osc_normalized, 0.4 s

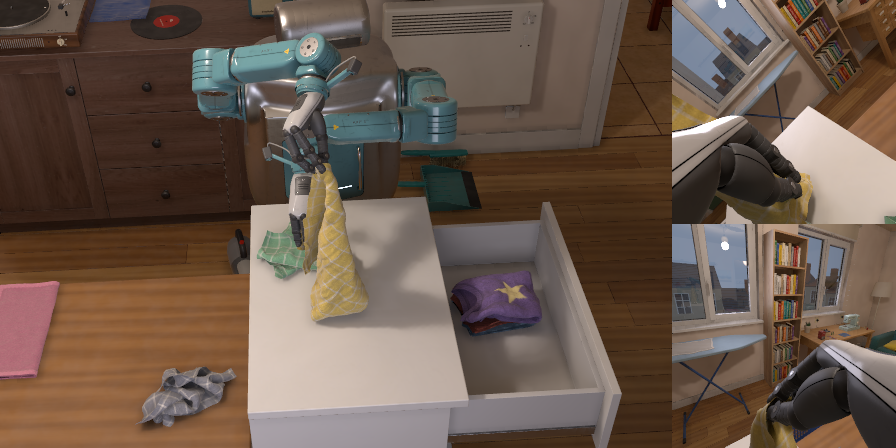R 636 -15 593, 57 33 -75, 63 -76 15, 0, tips 14 39 125, 21 50 125, 4 48 125. L 564 -58 354, 13 0 -99, -99 6 -13, 0, tips 15 -38 126, 21 -49 125, 4 -47 126. Base. Camera 1986 -29 1600, -76 2 -65, 5 100 -2

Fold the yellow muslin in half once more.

[0.003, -0.008, -0.023, -0.058, 0.013, 0.364, 1.00, 0.000, 0.000, 0.000, 0.000, 0.000, 0.000, 0.000, 0.000, 0.000, -0.142, 0.068, 0.025, 0.006, 0.021, -0.247, 1.00, 0.000, 0.000, 0.000, 0.000, 0.000, 0.000, 0.000, 0.000, 0.000, 0.000, 0.000, 0.000]
